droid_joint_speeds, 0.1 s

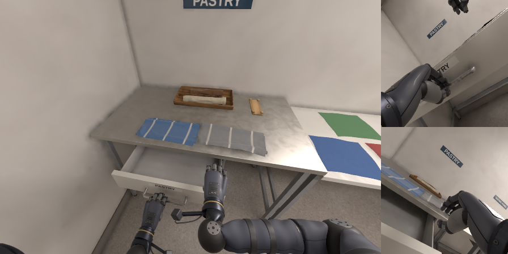R joints 47 21 -98 118 -38 -99 91, 465 5 929, 69 1 -72, 72 2 69, 24, tips 15 27 124, 21 66 125, 4 67 125, -13 67 121, -28 68 110. L joints -32 4 -6 100 18 20 -17, 406 193 756, 77 -1 -64, -64 3 -77, 4, tips 15 -37 124, 21 -55 126, 4 -55 126, -13 -56 122, -28 -52 109. Torso joints 729. Base. Head 11 40. Camera 136 17 1450, 75 15 -64, 20 -98 0

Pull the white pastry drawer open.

[0.00, 0.00, 0.00, 0.00, 0.00, 0.00, 0.00, 0.74, 0.000, 0.000, 0.000, 0.000, 0.000, 0.000, 0.000, 0.000, 0.000, 0.000, 0.000, 0.000, 0.000, 0.000, 0.000, -0.08, -0.01, 0.00, 0.07, -0.01, 0.02, -0.01, 1.00, 0.000, 0.000, 0.000, 0.000, 0.000, 0.000, 0.000, 0.000, 0.000, 0.000, 0.000, 0.000, 0.000, 0.000, 0.000, 0.000, 0.000, 0.000, 0.00, 0.00, 0.00]
